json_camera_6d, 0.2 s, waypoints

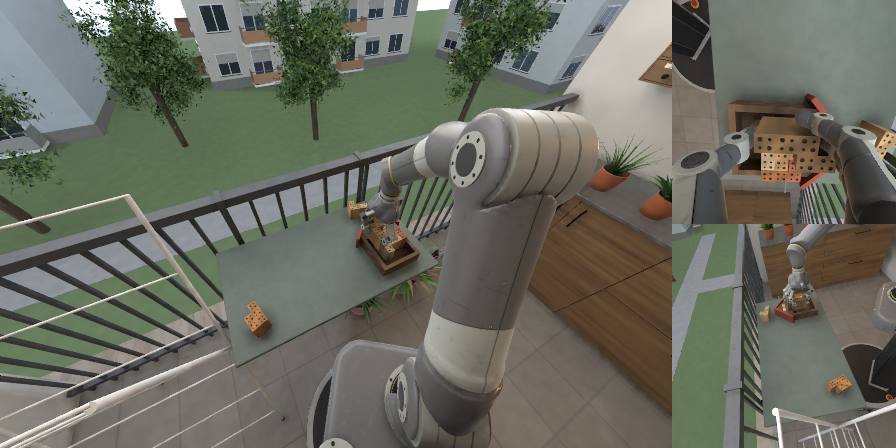R 157 31 844, -5 65 76, -47 -69 56, 77, tips 0 -48 176, 30 23 178, 0 53 179, -30 81 178. Base. Camera 805, 0 -65 -76
{"arm": {"position": [0.157, 0.031, 0.844], "rotation": [-0.882, 0.329, -0.339, -0.469, -0.686, 0.555], "gripper": 0.077, "thumb": [0.000, -0.048, 0.176], "index": [0.030, 0.023, 0.178], "middle": [0.000, 0.053, 0.179], "ring": [-0.030, 0.081, 0.178]}, "base": [0.000, 0.000, 0.000]}

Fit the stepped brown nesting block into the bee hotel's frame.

{"arm": {"position": [0.160, 0.038, 0.850], "rotation": [-0.882, 0.329, -0.338, -0.469, -0.687, 0.554], "gripper": 0.062, "thumb": [0.000, -0.028, 0.173], "index": [0.030, 0.023, 0.178], "middle": [0.000, 0.036, 0.177], "ring": [-0.030, 0.071, 0.180]}, "base": [0.000, 0.000, 0.000]}
